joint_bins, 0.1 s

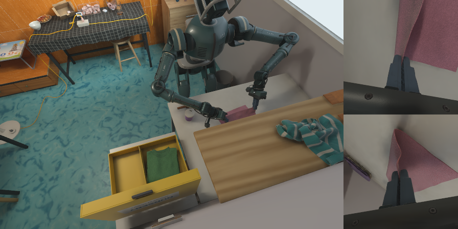R joints 69 37 -84 91 95 -38 88, 534 -22 825, 24 71 -66, -61 -42 -67, 2. L joints 90 57 -108 119 47 -52 -16, 506 197 836, 59 -16 -79, -80 4 -60, 2. Torso joints 317. Base. Camera 901 -470 1730, -49 12 -86, 28 96 -3

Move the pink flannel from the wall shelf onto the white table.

129 131 122 138 108 133 141 0 123 130 127 135 112 125 136 0 128 128 128 128
